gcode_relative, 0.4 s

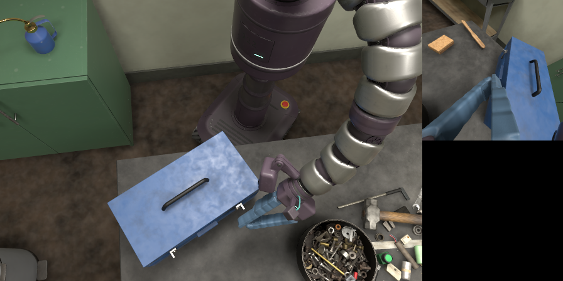R 592 296 210, 68 -30 -67, 3 -90 43, 0. Camera 729 275 1134, -27 -20 -94, -61 79 1

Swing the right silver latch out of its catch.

G91 G1 X1.3 Y-1.1 Z-43.4 A-9.7 B4.3 C9.2 S0.0
